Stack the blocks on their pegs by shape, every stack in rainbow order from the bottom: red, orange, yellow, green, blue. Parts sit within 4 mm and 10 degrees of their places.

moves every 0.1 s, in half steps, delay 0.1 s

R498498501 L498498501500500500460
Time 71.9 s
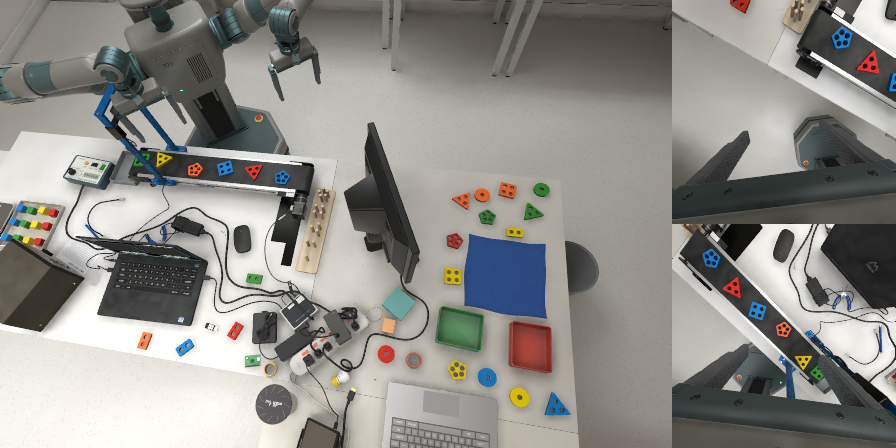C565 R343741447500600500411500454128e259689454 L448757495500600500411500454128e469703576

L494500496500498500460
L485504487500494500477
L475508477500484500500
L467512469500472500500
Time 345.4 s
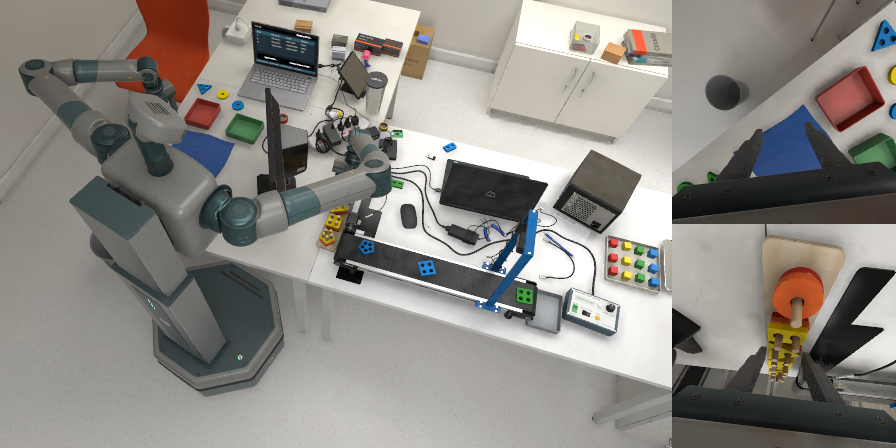C560 R514898504477571434594499466065e536809474 L342881592500600500571500570077e262800565

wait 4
R502498499
hold
hold
hold
R501480497 L511498512
R501462497 L522498529500504500500
R502446499 L539498555500508500500
R501444502503504501500 L553498575500512500500
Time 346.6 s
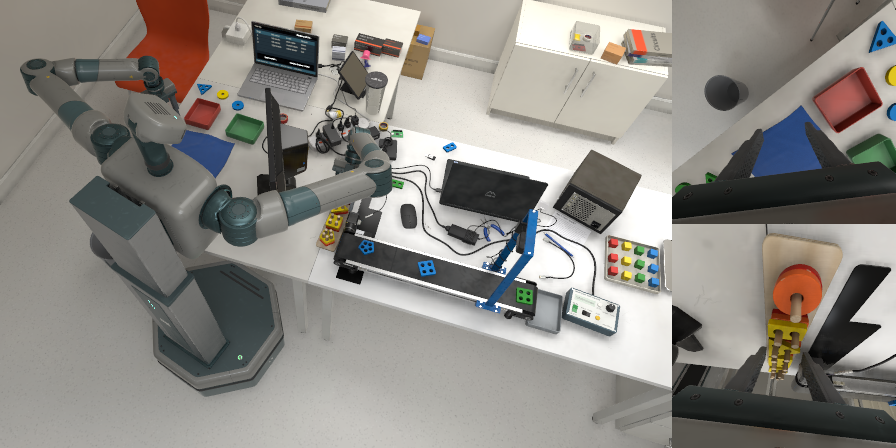C560 R514895504477571434594499466065e536807474 L343881594500600500572500570077e263801567

R501448504508514497500e513464477 L564498592500516500500
R501458504512524497500e518464462 L569498600503518501500
R499462503514532493500 L572498604503520501500
R499464503516538492500 L573496605503522501500
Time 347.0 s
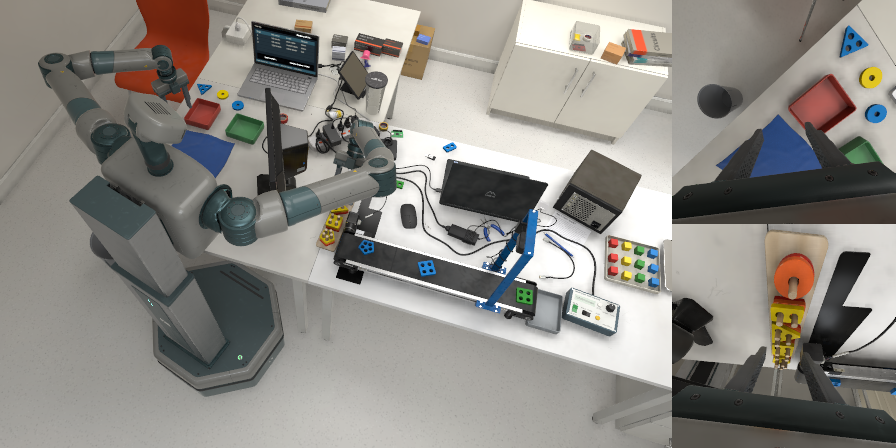C560 R514886505474574438592499460065e539801469 L353881610500600499578501563077e275802577

R500464500518540491500 L573498605503522501500
R499466496517542489494 L573498605503522501500
R499470488518542488500 L573498605504522499500
R501476483516542487500 L571498606504522499500
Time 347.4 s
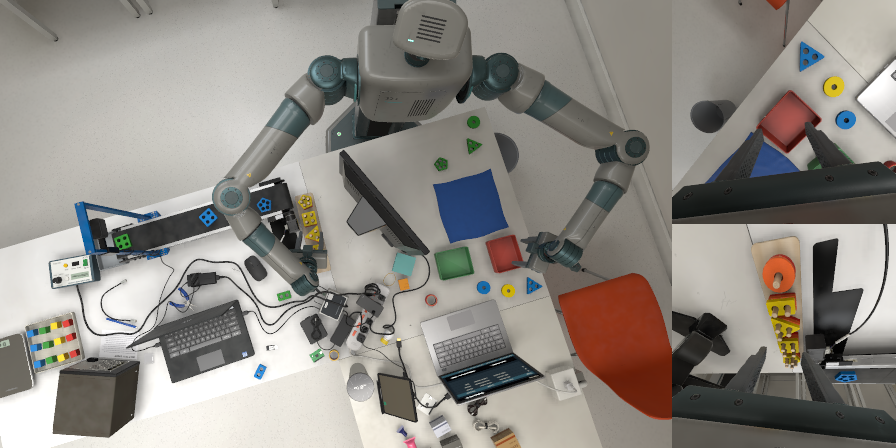C585 R473835268503581558400499506059e422750292 L665836249499600501458501409077e703759324

R490480518480542504500 L500500372496522498500e424502398
R490484520480542506500e446484560 L500508376498520498500
R490488524480542506500e448480564 L500528392498518498500
R490490524482540506500e454482560 L500548416496516498500
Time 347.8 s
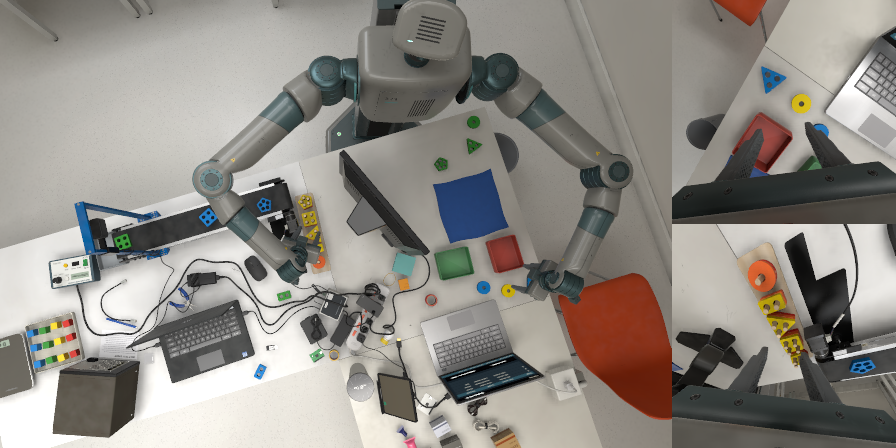C585 R472831271514588545405499531059e410747303 L665837226499600501447500415077e691759307

R490494526484540508500 L502564448
R490492524484542510500 L504562472496506498500
R490496524484542510500 L504550488
R490496524484542510500 L502534498
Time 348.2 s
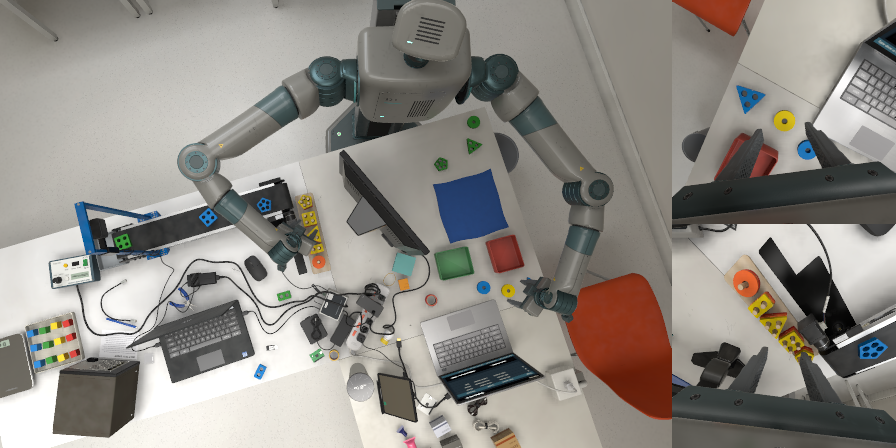C585 R470830274519593531416499554059e402744314 L665846214499600500441500419077e681764297

R490498524486542512500 L502516500
R488498526488542514500
R488498526488542514500
R488496526488542514500
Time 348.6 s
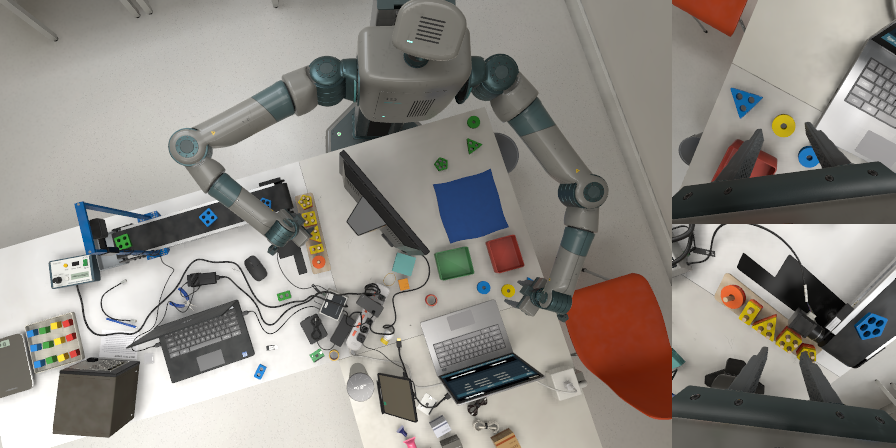C585 R468830278518597517432500574059e396744324 L666851214500600500440500420077e680767297

R488496528490542514500
R486496528492542516500
R486496530492542516500e492496520
R486496530494542516500e494492514
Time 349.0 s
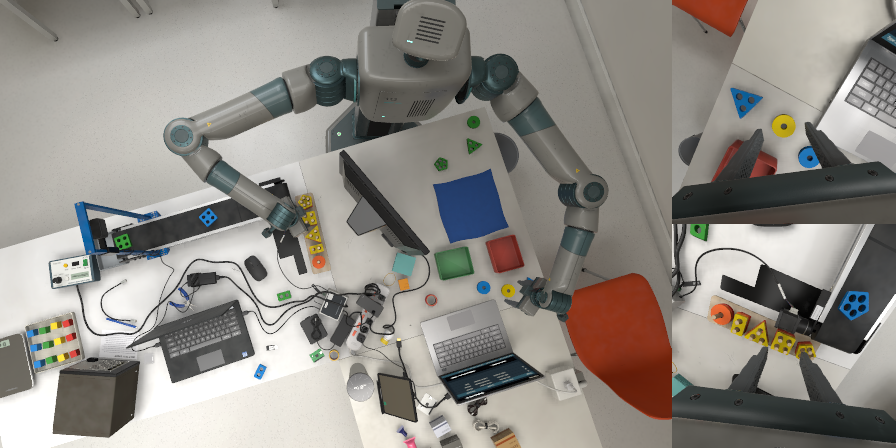C585 R466830283512599507453500588059e393745331 L666851214500600499441500420077e680767297

R486494532494540516500
R486492532496538516500
R488492530498534512500
R490494528500528508500
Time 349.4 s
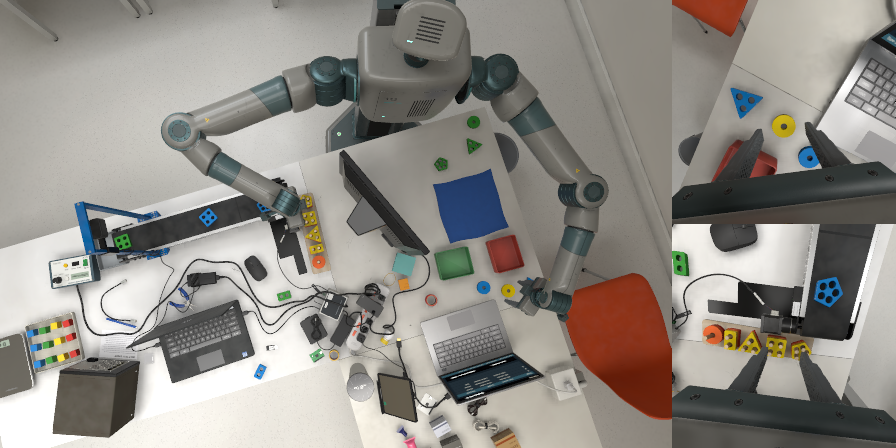C585 R463829288504600501477500597059e391744334 L666851214500600499441499420077e680767297

R492494526500518504500
R492496524
R494496518
hold
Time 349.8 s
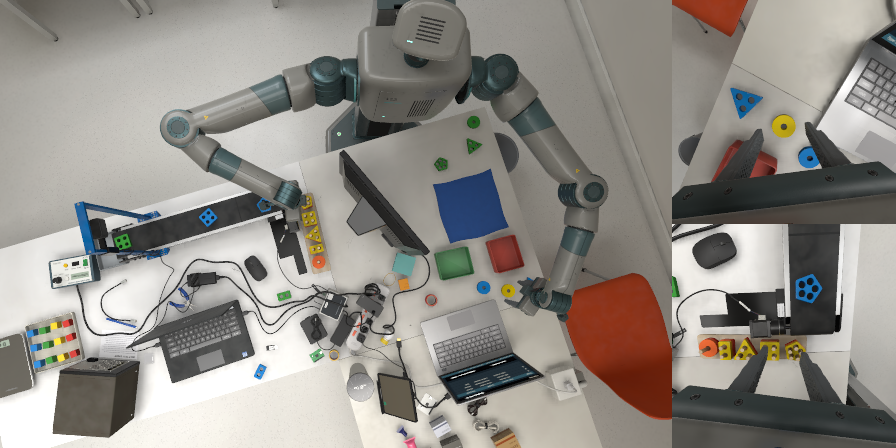C585 R461828292500600500490500599059e390744336 L666851214500600499441500420077e680767297

hold
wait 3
R502498502
hold
hold
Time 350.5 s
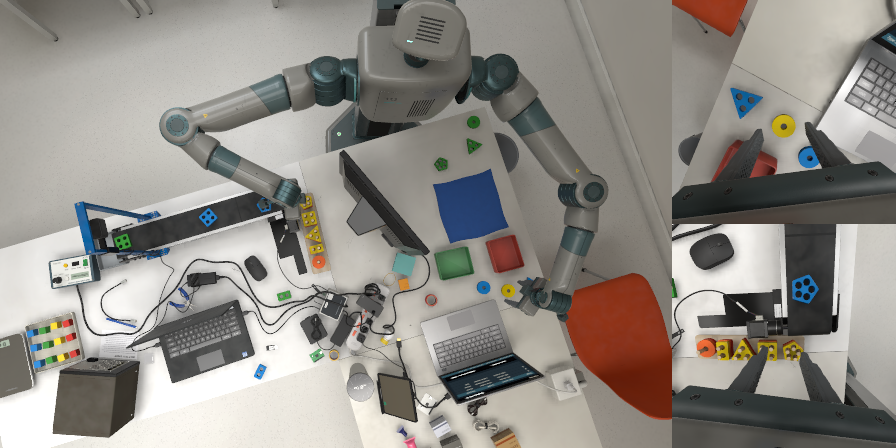C585 R461828293500600500490500599059e390745337 L666851214500600499441500420077e680767297

L500514504
L498530506
L498546508
L498550504
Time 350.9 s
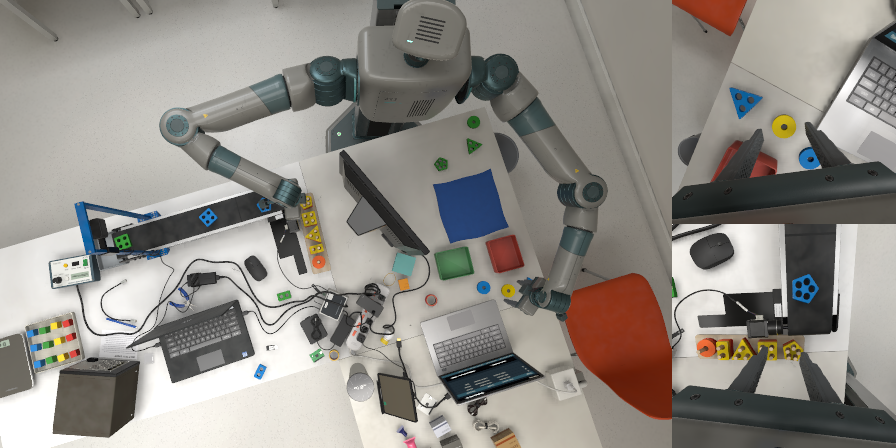C585 R461828293500600500490500599059e390745337 L666853214500600500441500420077e680768297

L498544504
L498532502500500500500
hold
hold
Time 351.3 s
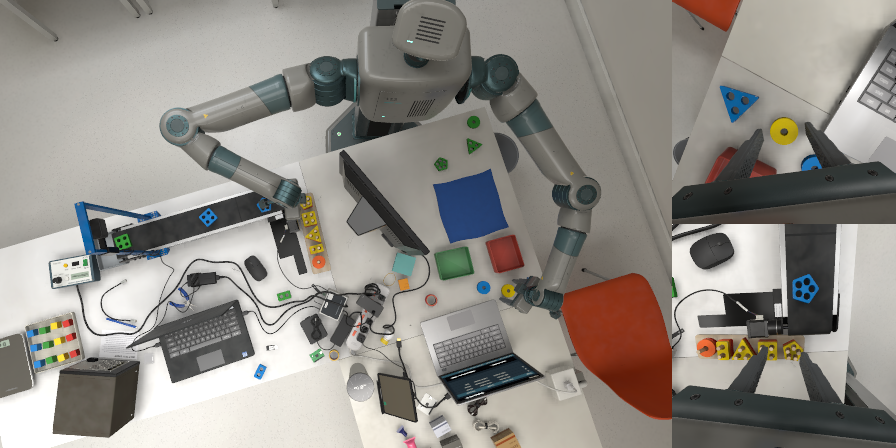C585 R461828293500600500490500599059e390745337 L665861214500600500441500420077e678772296

hold
L502498502500500500460
L502498502500500500460
L500498502500500500460
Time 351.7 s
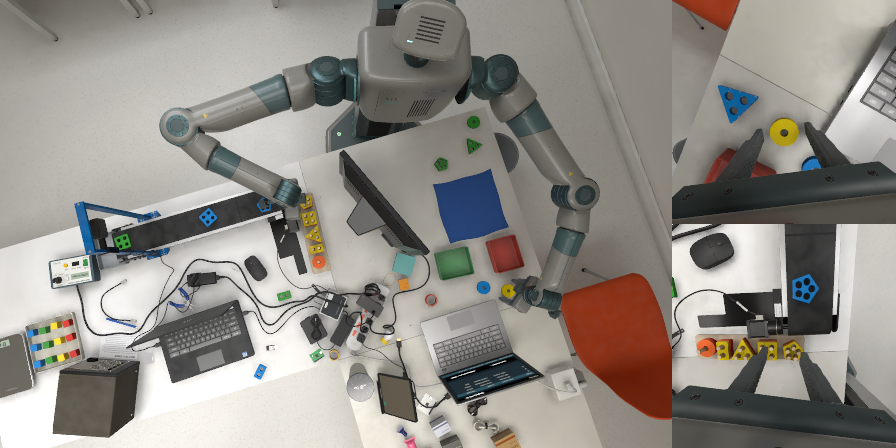C585 R461828293500600500490500599059e390745337 L665862214500600500441500420062e678772296

L500498502500500500490
L500498502500500500490
L500498502500500500490
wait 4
L500480502
L500458502
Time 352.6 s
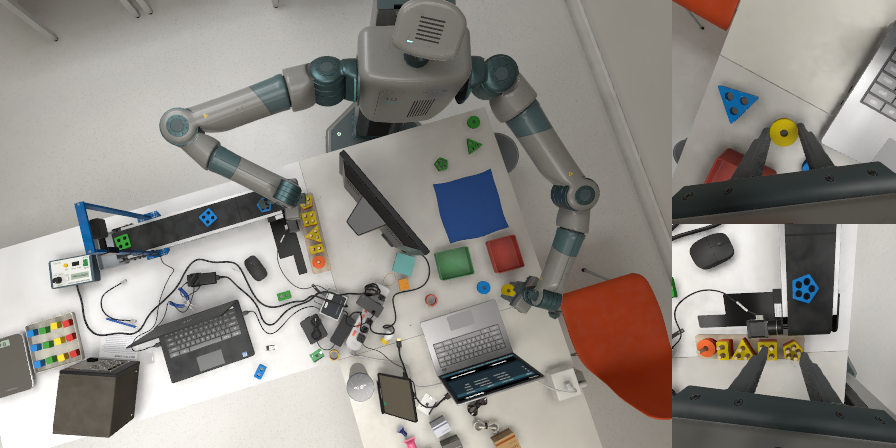C585 R461828293500600500490500599059e390745337 L665862214500600500440500420050e678772296

L500422504
L500396508500502500500
L500374512
L502368518
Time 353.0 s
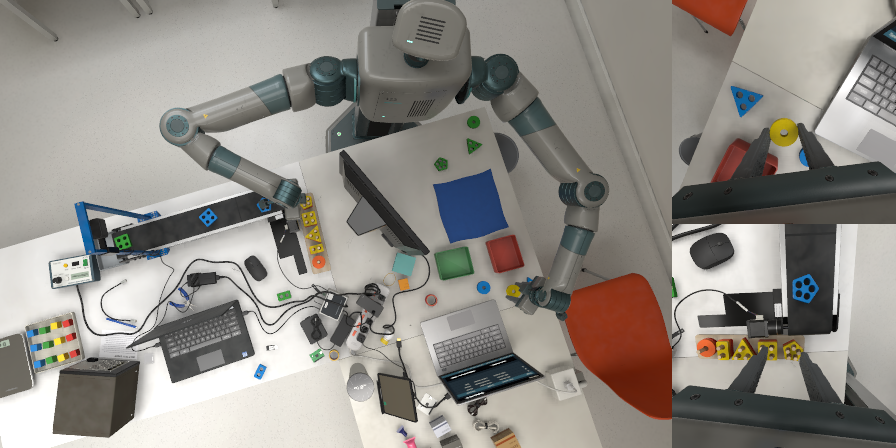C585 R461828293500600500490500599059e390745337 L665849215500600499440500420050e681767297

L502364526502502502500
L504366532
L504366538
L506370544502502500500
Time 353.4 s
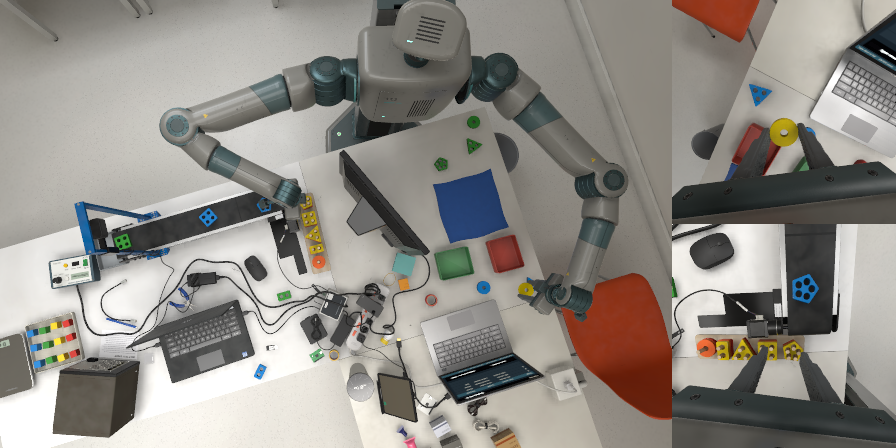C585 R461828293500600500490500599059e390745337 L666825219500600500439499421050e687756301

L506370548
L506370550502502500500
L506370550502502500500
L506370550502504502500e514446522
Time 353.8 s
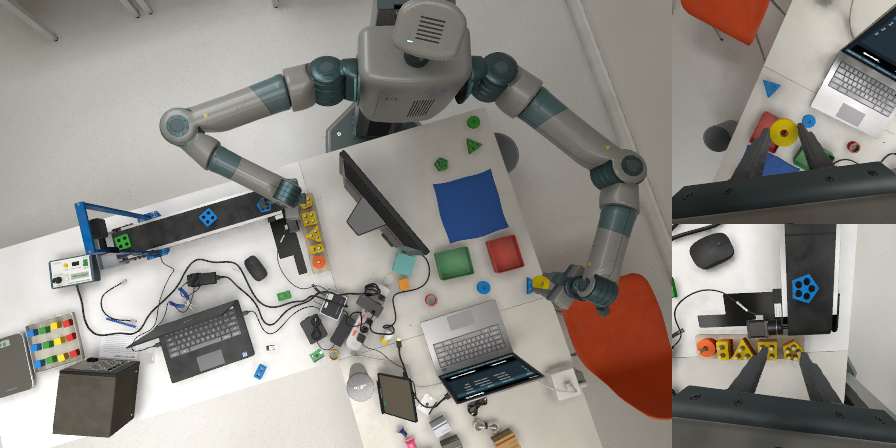C585 R461828293500600500490500599059e390745337 L667803227500600500438500421050e692747307

L506370550e512444524
L506370550e508440522
L506372550502502500500e502426520
R500498502 L506372548e500412528
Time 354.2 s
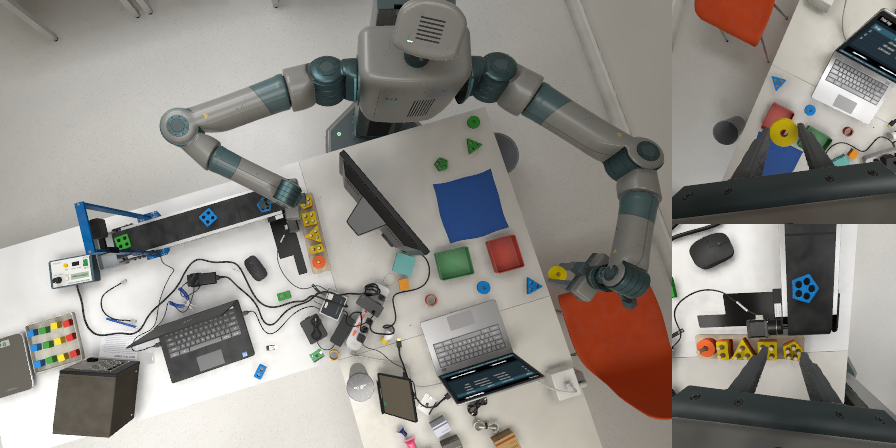C585 R461828293500600500490500599059e390745337 L668780235499600500437499422050e695737312

L504374548502502500500e496402532
L504380546e492402534
L504396540e488412530
L504416534e486426524
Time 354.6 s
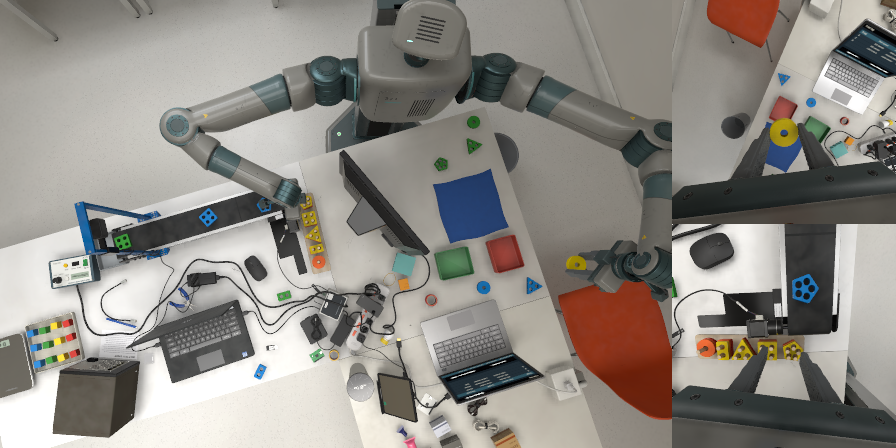C585 R461828293500600500490500599059e390745337 L668759243499600500436500423050e695721318

L504440524e488446518
L502460516e490462512
hold
hold
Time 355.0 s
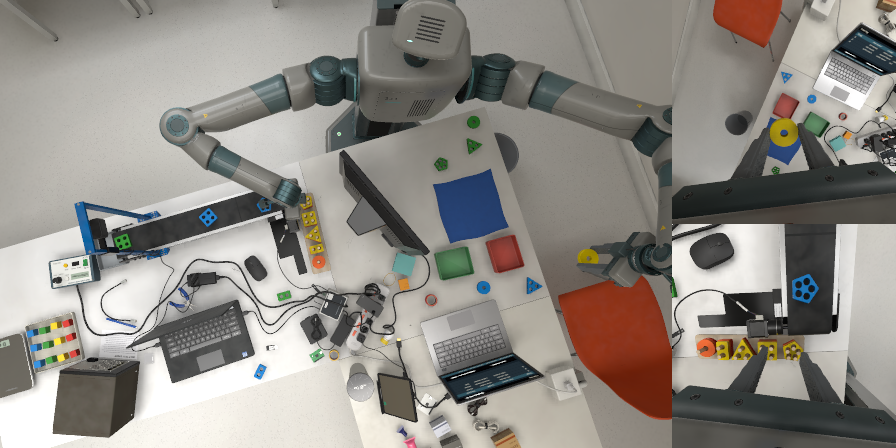C585 R461828293500600500490500599059e390745337 L669748247499600501436500423050e693710323

L500496504
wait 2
L500498502
hold
B496496500
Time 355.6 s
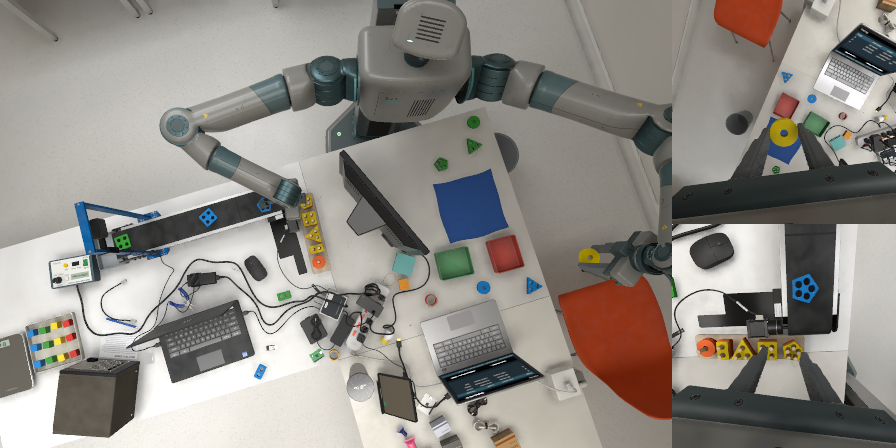C585 R461828293500600500490500599059e390745337 L669748247499600501436500423050e693709323

B488490500
B479483501
B471476501
B464470501
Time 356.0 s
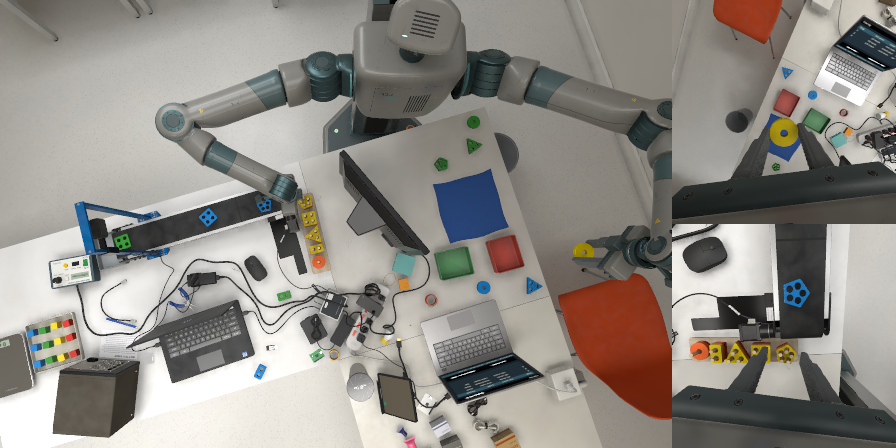C585 R457828299500600500489500599059e386745342 L664749253499600501436500423050e689709328

B458465502
B453461502
B450458502
B449457502
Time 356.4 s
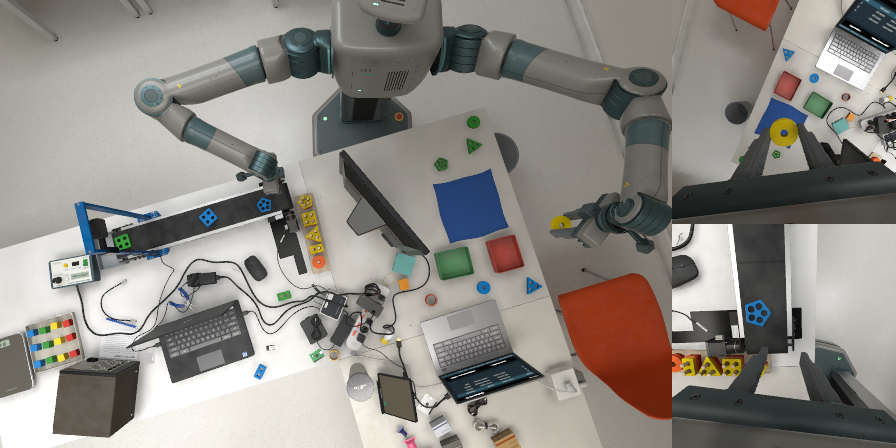C585 R441828317500600500489500599059e371745358 L649748272499600501437500423050e675709346

B449457502
B450458502
B452460502
B456464501
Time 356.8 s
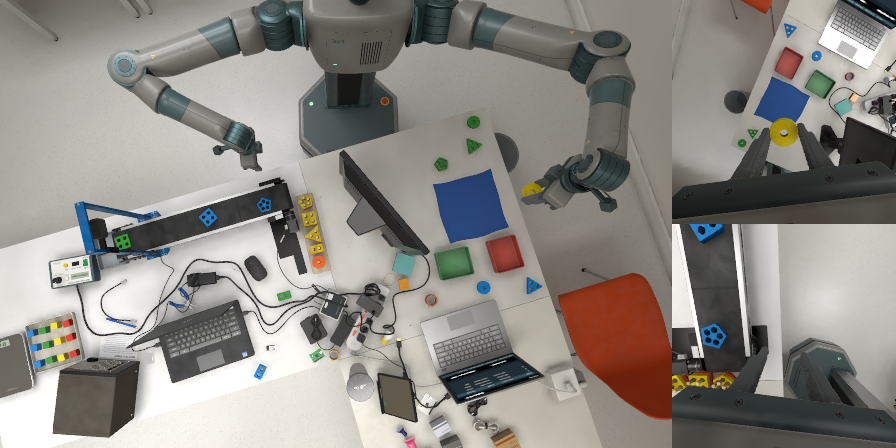C585 R422828338500600500488500599059e353745378 L630748294499600501437500422050e656709368

B462469501
B469474501
B477480501
B485487501
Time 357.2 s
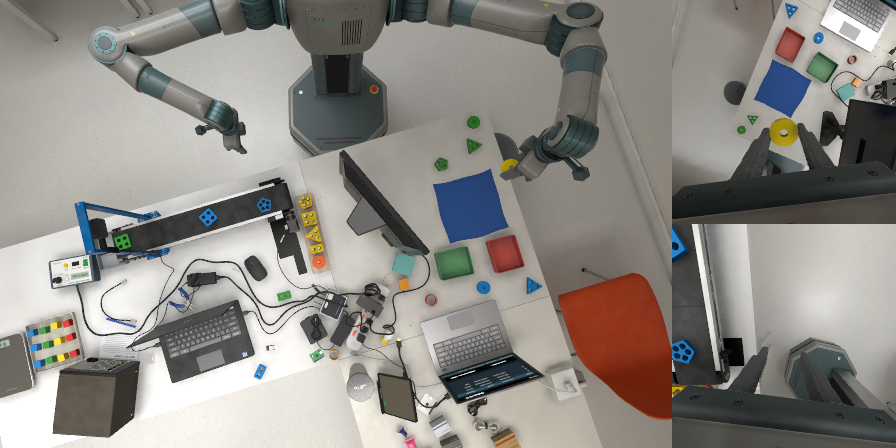C585 R409828353500600500488500599059e339745394 L617748310499600501437500422050e642709385

B493494500
B499497500
B503493500
B505487499
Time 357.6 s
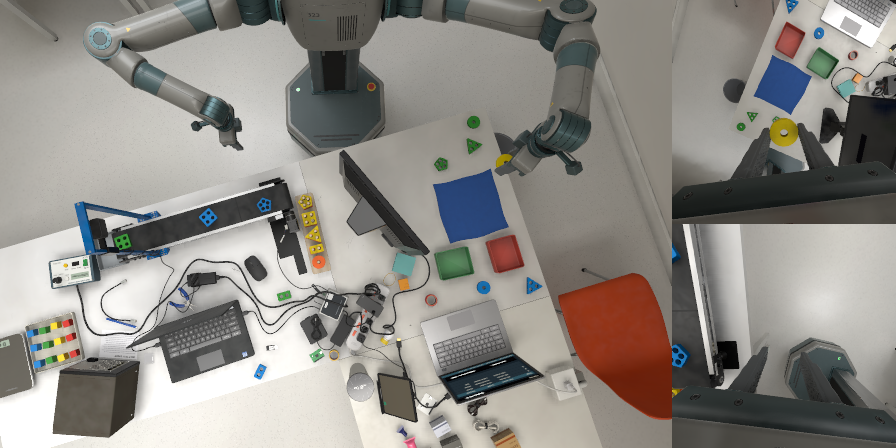C585 R407828355500600500488500599059e335745397 L615748312499600501438500422050e638709388

B507480499
B508474499
B510469499
B511464498
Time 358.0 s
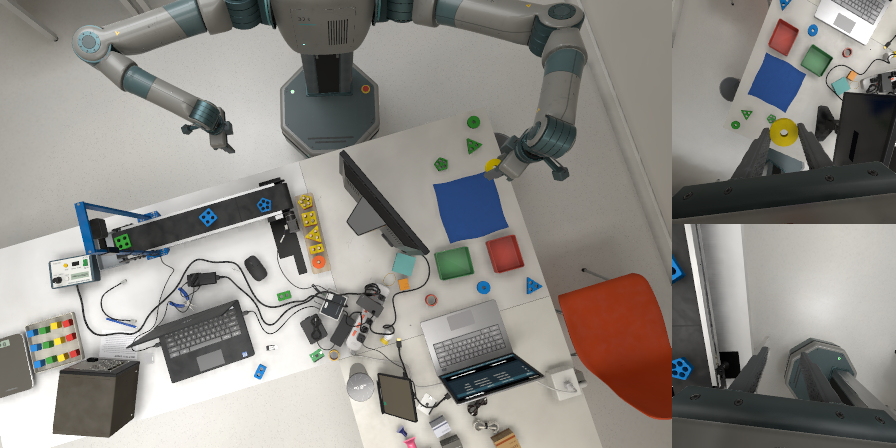C585 R397828352500600500488500599059e327745395 L605748308499600501437500422050e630709385

B513459498
B515454498
B516450497
B517446497
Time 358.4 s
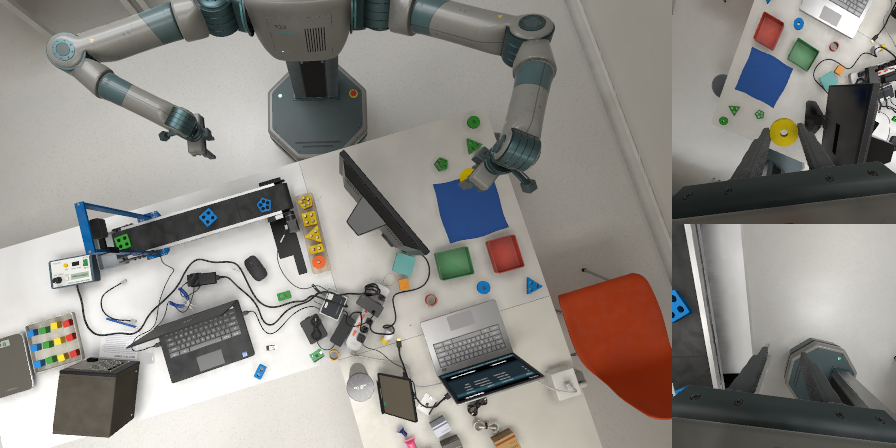C585 R379828346500600500489500599059e310745390 L587748301499600501437500422050e613709378

B518442497
B520439497
B520436496
B521433496
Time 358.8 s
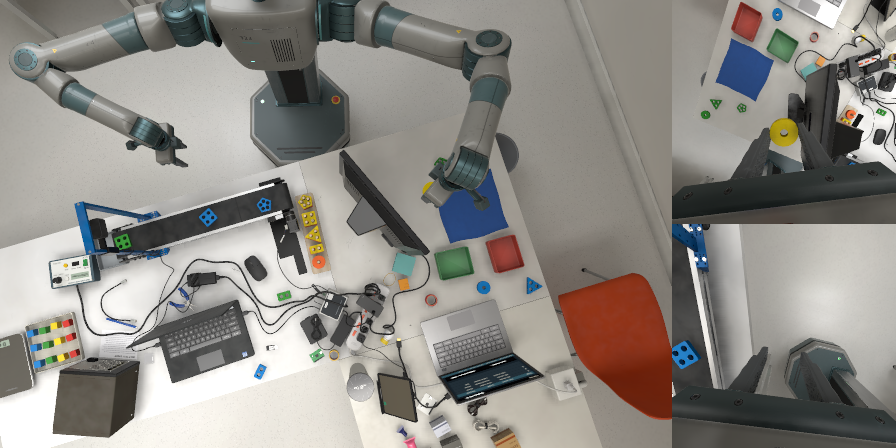C585 R352828338500600500490500599059e285745383 L560748291499600501436500423050e588709369

B522431497
B522431497
B522430496
B523429496
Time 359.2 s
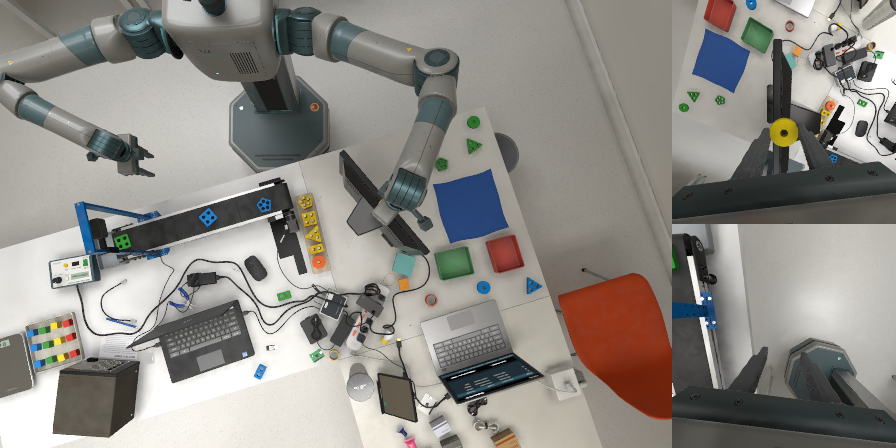C585 R321828329500600500491500600059e255745375 L528748280499600501435500424050e558709358

B523429497
B522430497
B522431496
B521433496
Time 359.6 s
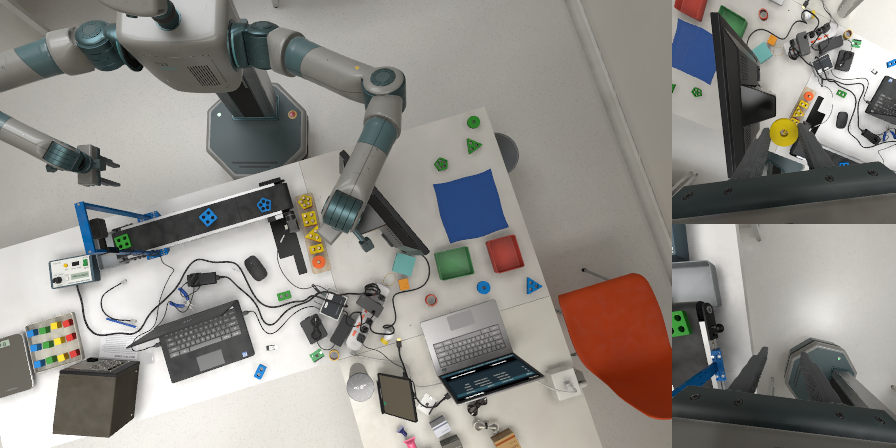C585 R290828320500600500492500600059e224745367 L496748269499600501434500424050e527709346

B520435497
B520438497
B519440497
B518444497
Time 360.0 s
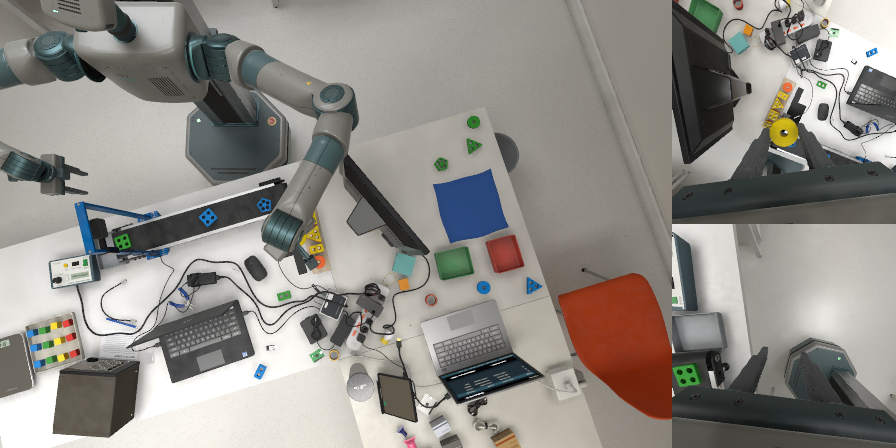C585 R261828313500600500493500600059e195745359 L467748259499600501434500425050e498709336

B517448497
B515452497
B513457498
B512462498
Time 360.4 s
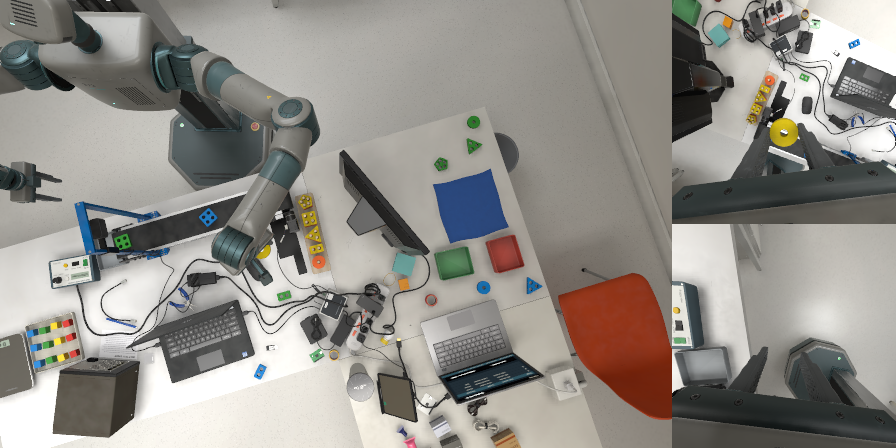C585 R238828307500600500494500600059e172745354 L444748251499600501433500426050e474709328

B511467498
B509472499
B507478499
B505484499
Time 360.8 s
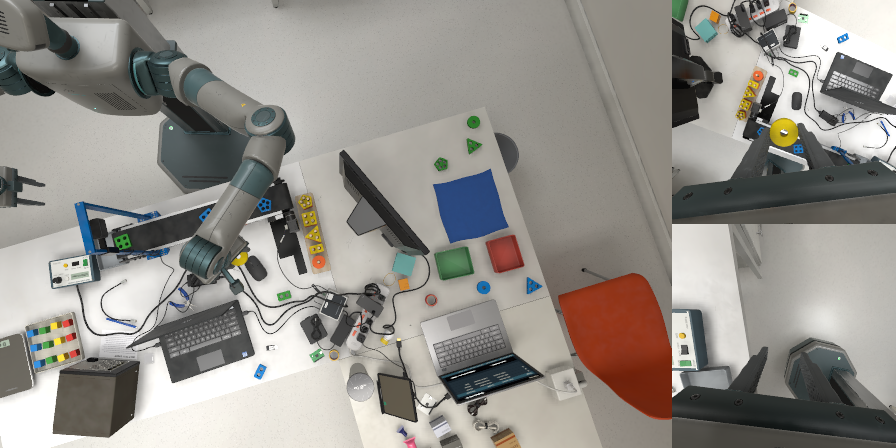C585 R224828303500600500494500600059e157745350 L429748247499600501433500426050e459709323

B503490499
hold
hold
hold
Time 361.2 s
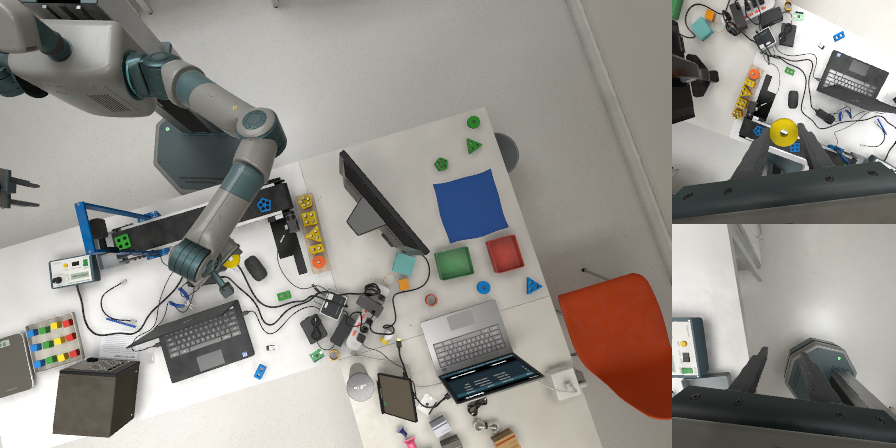C585 R220828302500600500494500600059e152745350 L425748246499600501433500426050e454709321

hold
hold
L498498502
hold
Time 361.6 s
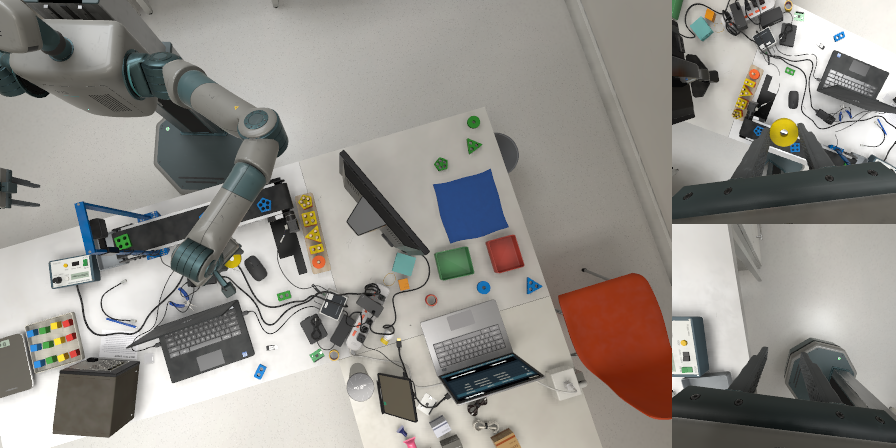C585 R221828302500600500494500600059e152745349 L426748246499600501433500426050e454709321

hold
L510512502
L520530500
L536558500
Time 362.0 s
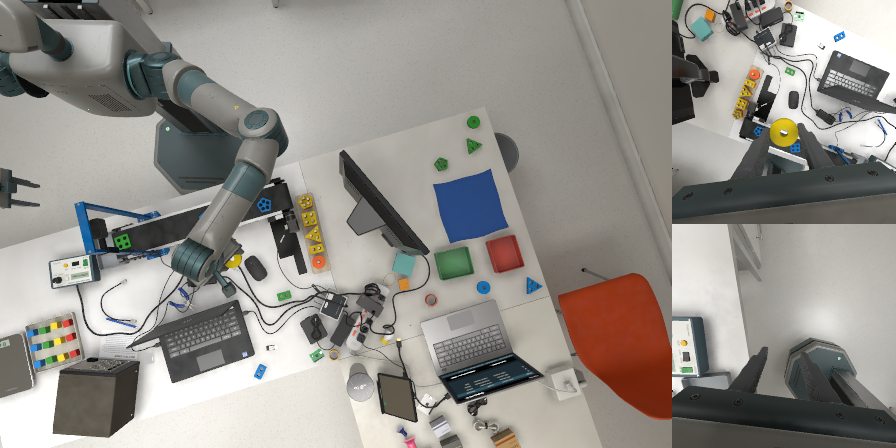C585 R221828302500600500494500600059e152745349 L427749246499600501433500426050e454709321

L550580498500502500500
L560598498
L564604498
L566608498498502500500e530550518
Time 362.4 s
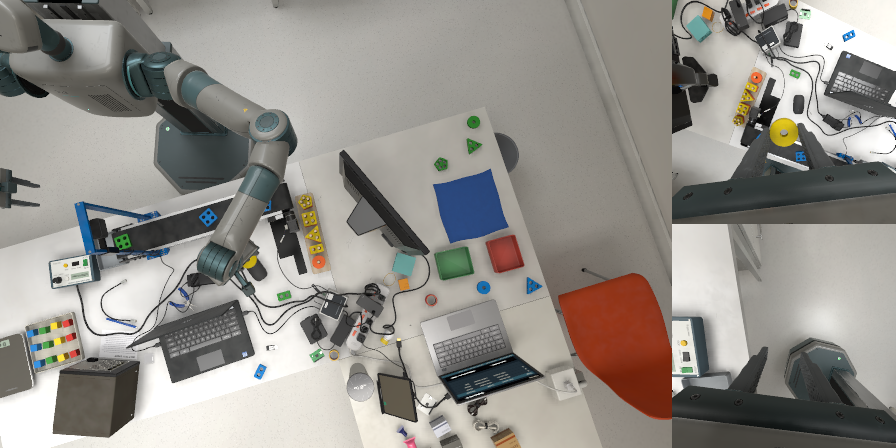C585 R221828302500600500494500600059e152745349 L435763245499600501432500427050e459717323

L568608496498504500500
L566608496
L566608496
L566608498500502500500
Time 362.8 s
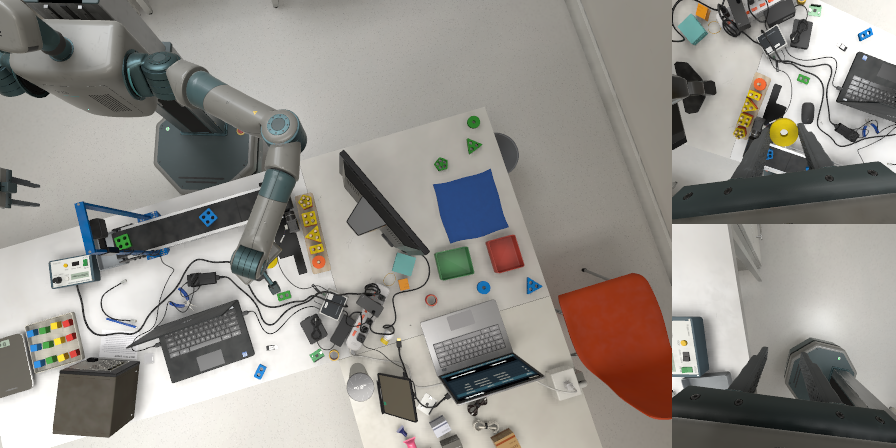C585 R221828302500600500494500600059e152745350 L447783244499600501431500428050e464726326

L568608498
L568608498498504500500e510540500
L566608496e506534498
L566608496e504536496
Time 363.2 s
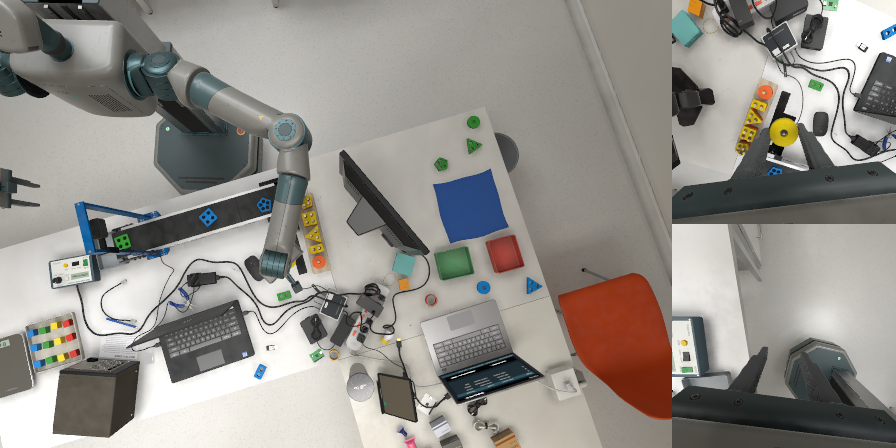C585 R221828302500600500494500600059e152745350 L459803244498600501429500429050e467734328

L566608496498502498500
L566608498
L564608498500502498500
L558604498500502500500
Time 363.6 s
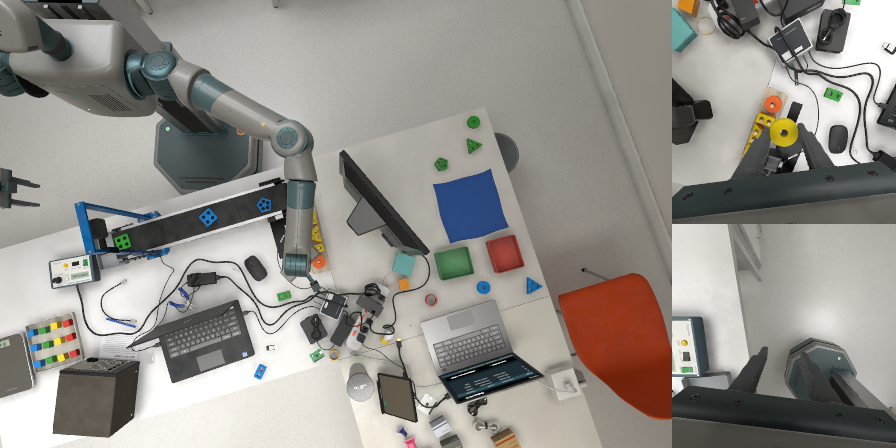C585 R221828302500600500494500600059e152744349 L470822243498600501429500430050e467741327

L548596498498502500500
L534582498
L520568500
L508548500
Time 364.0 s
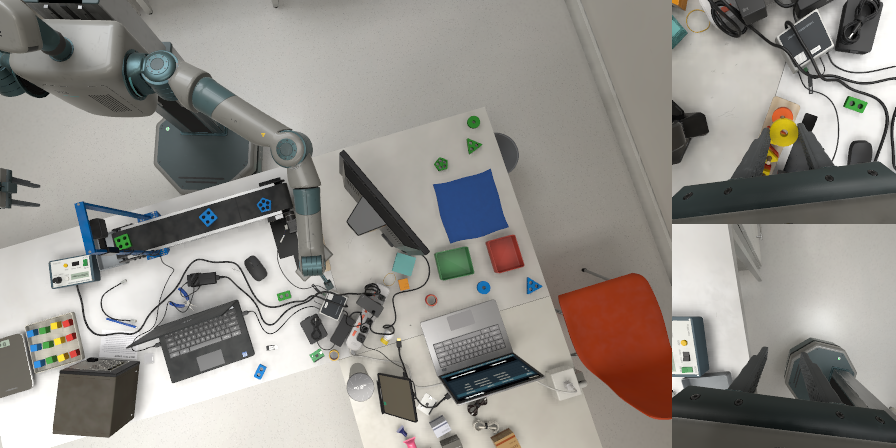C585 R221828302500600500494500600059e152744349 L479839242498600501428499431050e466749324

L502532502
L500514502
L500504502
hold
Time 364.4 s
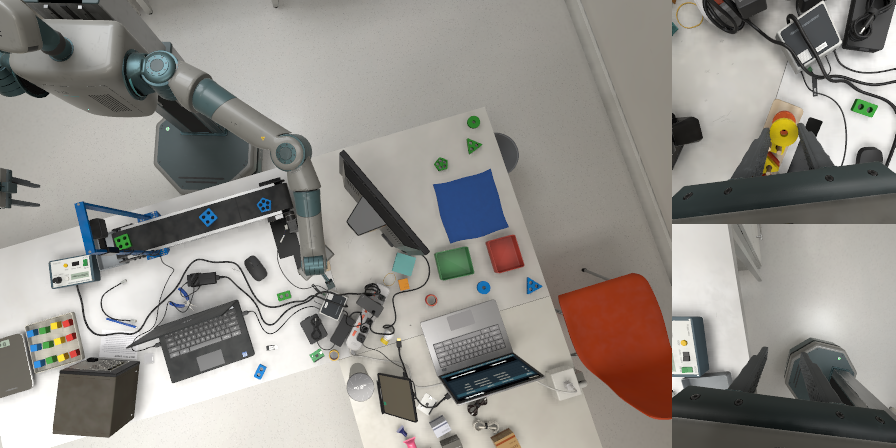C585 R221828302500600500494500600059e152744349 L479845242498600500428499431050e465752322

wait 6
L498498502
L500502500498500500500
L500506500
L500508500
L500510500498500500500
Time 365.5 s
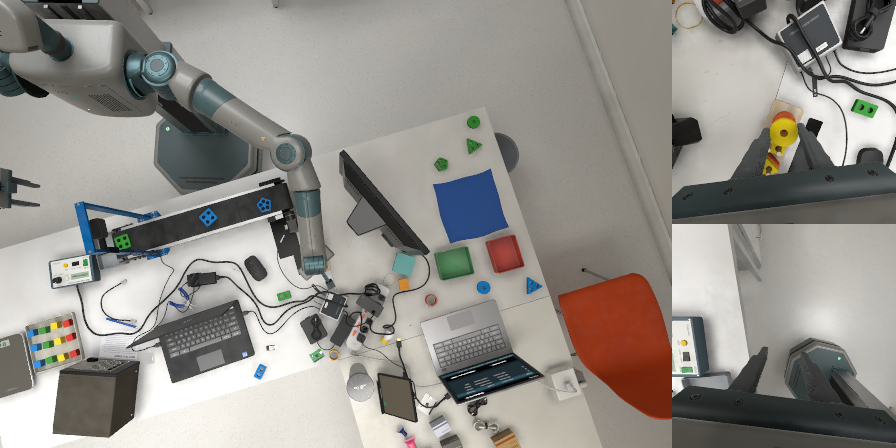C585 R221828302500600500494500600059e152744349 L480846242498600500428499431050e465752322

L500510500
L500512502
L498512502
L498512502
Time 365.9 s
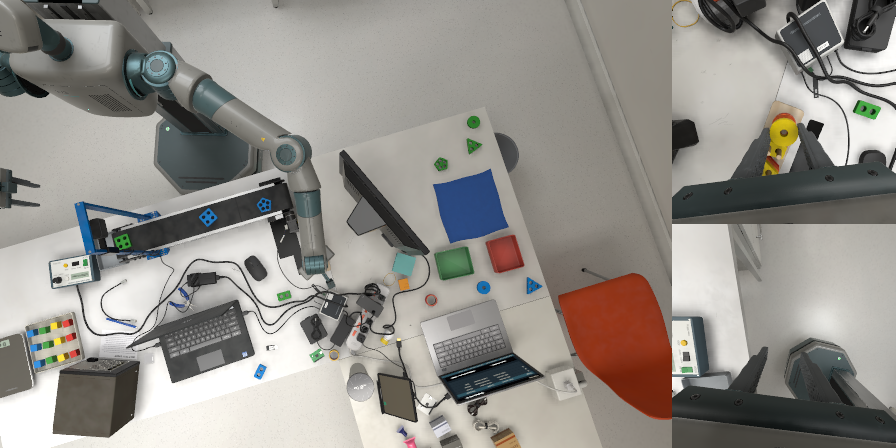C585 R221828302500600500494500600059e152744349 L480848242498600499428498431050e465754322

L498512502
L500512502
L500510502
L498510502
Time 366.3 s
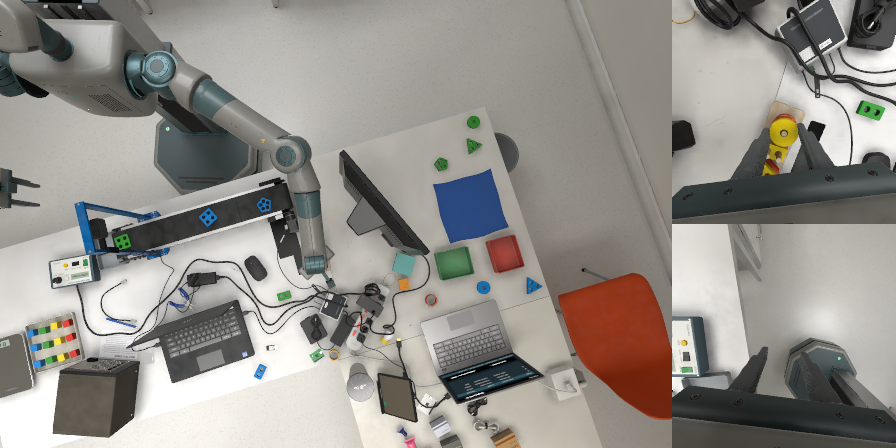C585 R221828302500600500494500600059e152744349 L480851242498600499428498431050e465755322

L498510502
L498512502
L498512502500500500510
L498508502500500500508
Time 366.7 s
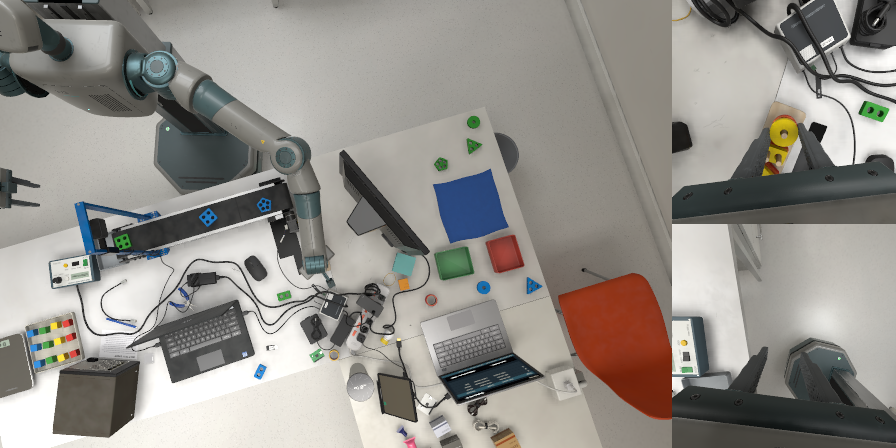C585 R221828302500600500494500600059e152744349 L480853242498600499428498431050e464756321

hold
hold
L500498502
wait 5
R510498496500504500519 L498478502e498484494
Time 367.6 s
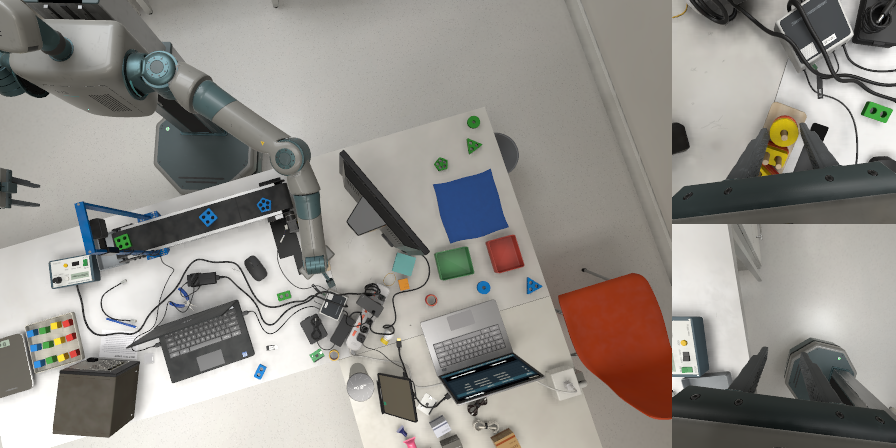C585 R221828302500600500494500600059e152744349 L480854242498600499428498431058e464757321

R520498490500510500500 L498456502e502474500
R532498482500520502500 L494422502
R536498478500532502500 L488398504500498500500
R540498476500540502500 L474380502500496500500
